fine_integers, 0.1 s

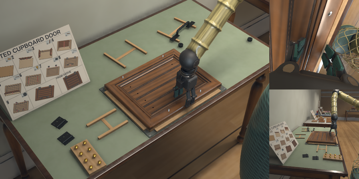R 556 -146 53, 0 0 -100, -97 24 0, 65. Base. Camera -39 1002 1361, 43 -56 -70, -79 -62 1
55577,-14620,5272,-19418,24694,47,6481,0,0,0

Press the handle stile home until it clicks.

55530,-14571,5848,-19417,24693,53,2481,-1,-1,-1
